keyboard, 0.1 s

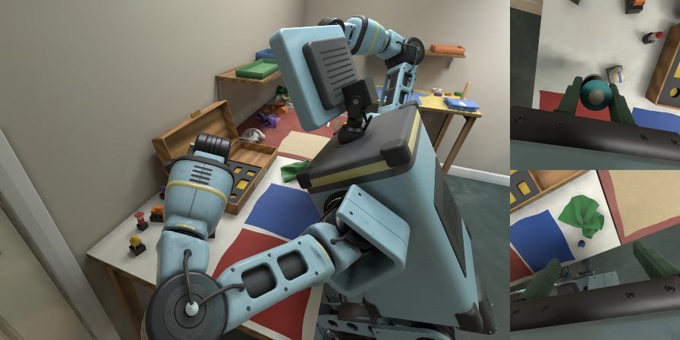R 244 264 920, 0 100 0, 54 0 84, 110. L -134 458 482, -24 97 10, 37 0 93, 39. Base. Camera 1374, 1 55 84, 100 -3 0

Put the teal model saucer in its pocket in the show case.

L> d2 w20 x5
